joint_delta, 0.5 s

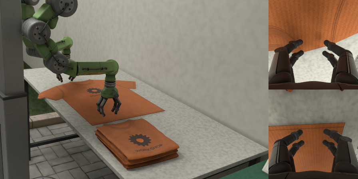R joints 5 -44 63 66 148 103 -30, 356 -221 50, 0 0 -100, -99 13 0, 57, tips 18 -37 146, 18 37 147, -18 37 147, -18 -36 147. L joints 29 -4 26 72 38 -115 4, 421 385 49, 0 -1 -100, -100 8 0, 58, tips 18 37 147, 18 -37 147, -18 -37 147, -18 37 147. Torso joints 843. Base. Camera -613 -1524 775, 62 71 -34, 77 -64 8

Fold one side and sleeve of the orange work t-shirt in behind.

R504507495491502493485499t500500500i500499500m500499500 L498502494500490513482501t500500500i500500500m500500500r500500500
